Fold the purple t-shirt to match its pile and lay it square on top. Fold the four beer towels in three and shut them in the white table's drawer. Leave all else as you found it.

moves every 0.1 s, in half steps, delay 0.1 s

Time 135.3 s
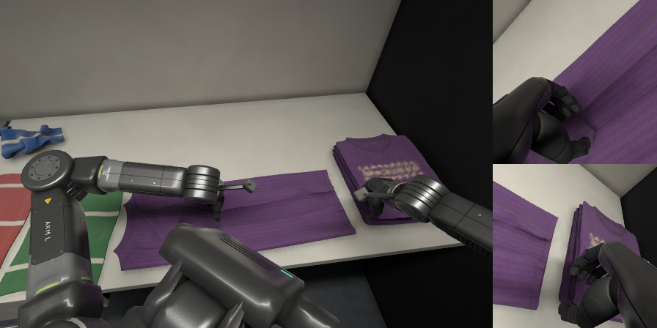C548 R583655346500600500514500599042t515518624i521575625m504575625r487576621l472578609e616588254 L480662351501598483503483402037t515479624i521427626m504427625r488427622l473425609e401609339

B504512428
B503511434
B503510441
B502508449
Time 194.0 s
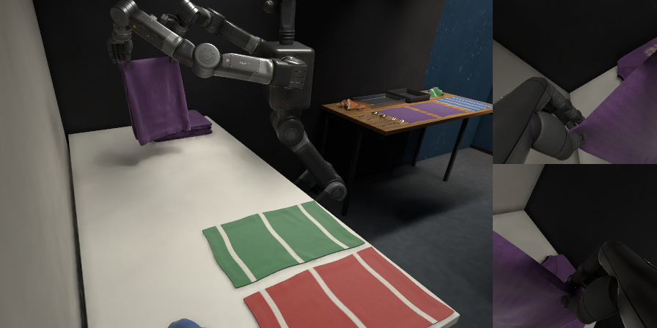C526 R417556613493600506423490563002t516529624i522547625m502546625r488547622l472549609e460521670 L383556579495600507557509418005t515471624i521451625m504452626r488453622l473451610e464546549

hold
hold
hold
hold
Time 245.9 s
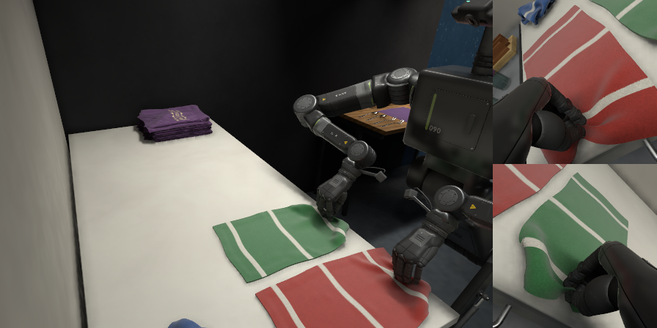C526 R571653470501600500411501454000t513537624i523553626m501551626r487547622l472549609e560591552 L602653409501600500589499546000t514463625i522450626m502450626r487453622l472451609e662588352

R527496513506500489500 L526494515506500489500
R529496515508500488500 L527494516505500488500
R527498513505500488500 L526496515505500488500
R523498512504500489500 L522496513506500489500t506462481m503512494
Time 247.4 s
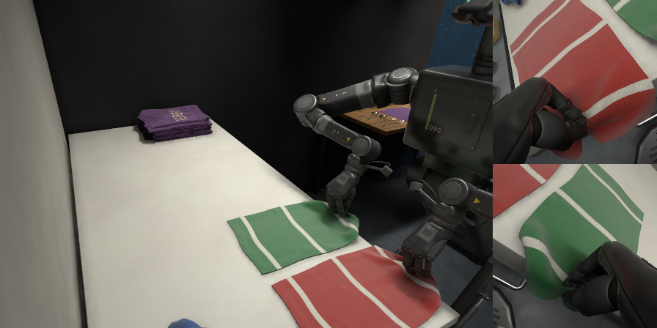C526 R581652475516598508413518455000t513537624i523552626m501551626r487547622l472549609e560591553 L611652414515599508588483545000t516463625i523450626m508449627r487453622l472451609e662587352

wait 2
Rt507536482l500501500 Lt503463481i496521489
Rt505523490i497489495m503497497r499507501l498507501 Lt501476490i497510495m496505496r499493501l498493501
Rt503499499i499508500m501512500r499518501l498515501 Lt499500498i499491500m496489499r499482501l498483501
Rt502484500i499517500m501520500r500524500l500522501 Lt499516499i499481500m497481499r499476500l500476500
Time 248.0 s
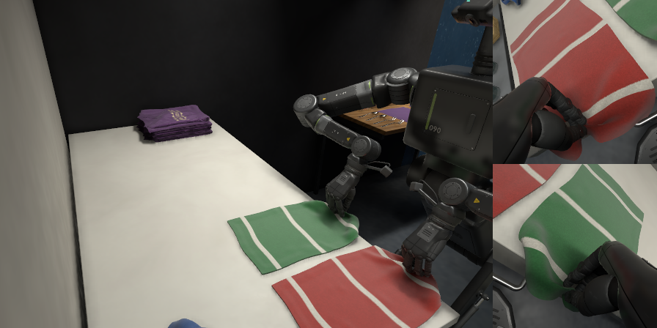C526 R581653475516598508413517455000t513537624i522553626m502551626r487548622l472551609e560591553 L611652414515599508588483545000t516462625i522449626m507449626r487452622l472450609e662587352

Rt502480501i500519499m501517500l501516500 Lt500520500i500480499r500480500l502482499
Rt501483500i499516498m502517499r501511499 Lt500518500i500484499m499486499r501490499
Rt500494500i500507499l501506499 Lt500507500i500494500m500493500r501496499l501496499
Ri500501500m501508500 Lt500501500i500499500m500497500r501499499
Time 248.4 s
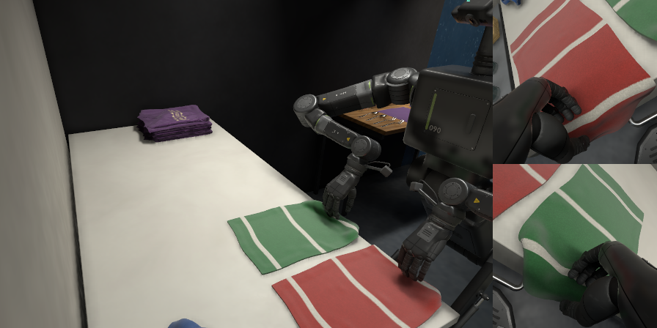C526 R581653475516598508413518455036t515521625i521572625m504571625r487572622l472571610e560591553 L611652414515599508588483545035t515479624i521428625m504430625r487427623l472427609e662587352

Rt500501500
Rm500502501
Rm500500501 Lt500499500
Rm500499501
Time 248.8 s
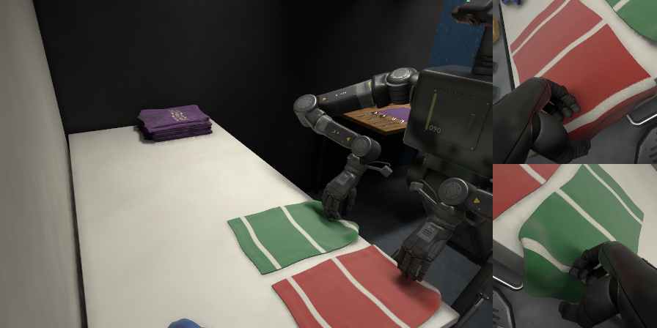C526 R581653475516598508413517455040t515520624i521573625m505577625r488574622l472575609e560591553 L611652414515599508588483545038t515480624i521427625m504427625r487426622l472425609e662587352

Rm500498500
hold
Rm499498500
Rm499498500
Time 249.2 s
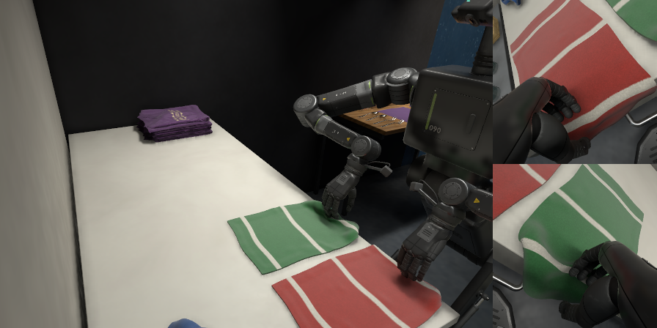C526 R581653475515598508412517455039t515520624i521573625m505575625r488574622l472575609e560591553 L611652414515599508588483545037t515479624i521427625m504427625r488426622l472425609e662587352

hold
Rm500498500
hold
hold
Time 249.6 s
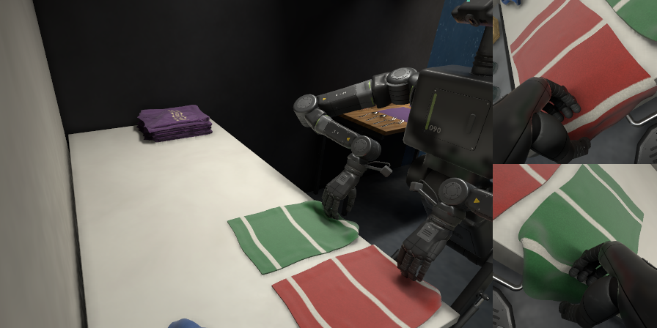C526 R581653475516598508413517455038t515520624i521573625m504574625r488574622l472575609e560591553 L611652414515599508588483545037t515479624i521427625m504427625r488426622l472425609e662587352

R498484501498500501500 L498484501
R497466503m500500501e491480502 L496468501500500503500
R489450502497500505500e490470504 L487452501497500505500
R480444499497500508500 L479446500495500507500
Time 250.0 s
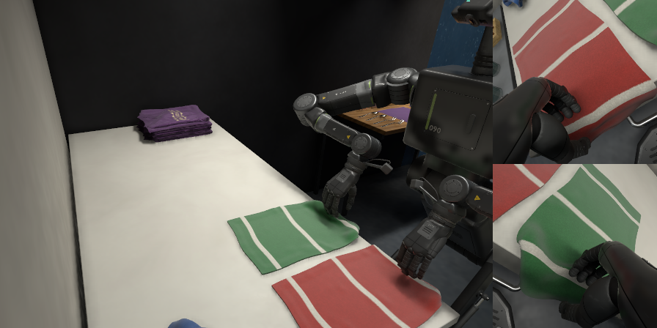C526 R581649475515599507412517455038t515520624i521573625m504573625r488574622l472575609e560589553 L611649414514599508588484545037t515479624i521427625m504427625r488426622l472425609e661586352

R466444495495500510500m500500499 L466446498497500508500
R458454494495500510500 L458456494495500510500
R457466493495498510500 L455466491495500510500
R462478493497500508500 L462478493497500508500
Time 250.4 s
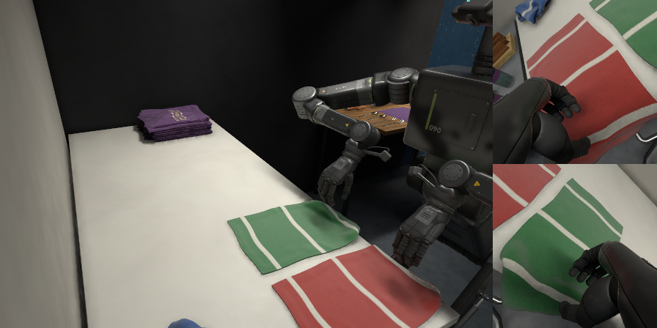C526 R574639474509600504412509454038t515520624i521573625m504573625r488574622l472575609e558583555 L604639414508600505588490546037t515479624i521427625m504427625r488426622l472425609e657582352

R478488496 L479490494
R493496498 L494496500498500501500
hold
hold
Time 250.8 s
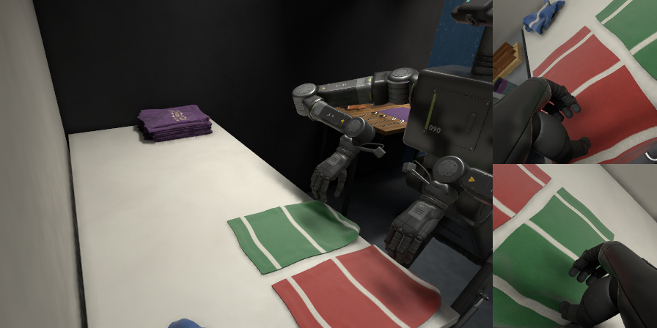C526 R569636473505600503411506454038t515520624i521573625m504573625r488574622l472576609e558581557 L599636412505600503589494546037t515479624i521427625m504427625r488426622l472425609e655581352

hold
R494498500 L492498499
R483498499498500501500 L480498501
R472498498 L469498503500500503500e478496508
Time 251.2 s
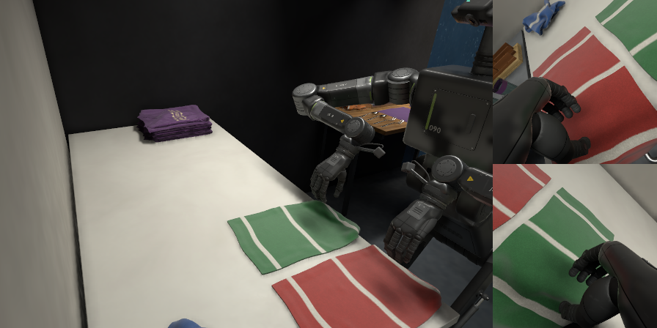C526 R568636473505600502411506454038t515520624i521573625m504573625r488574622l472576609e558581557 L598636413505600503589494546037t515479624i521427625m504427625r488426622l472425609e655581352

R463498497500500503500 L459500504e472494511
R454498495500500503500 L446500505498500504500
R445500495498500504500 L437500504
R439500494 L430498505
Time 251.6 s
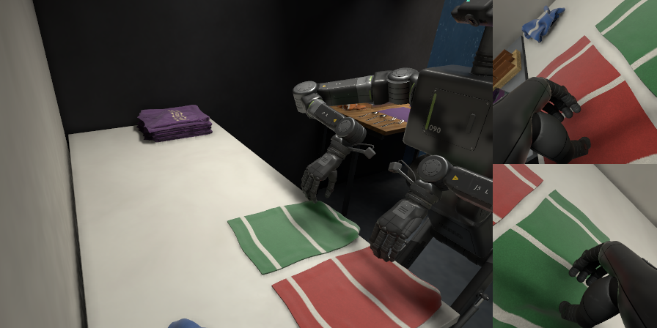C526 R559636472503600502411504454038t515520624i521573625m504573625r488574622l472576609e558579559 L588636413503600502589496546037t515479624i521427625m504427625r488426622l472425609e649580355

R439500494e498484507 L430498505500500503500
R441500493497500503500e498486504 L433500505498500504500
R444500493498500504500e498492501 L435500504498500504500
R444500493e497494500 L435500504498500504500
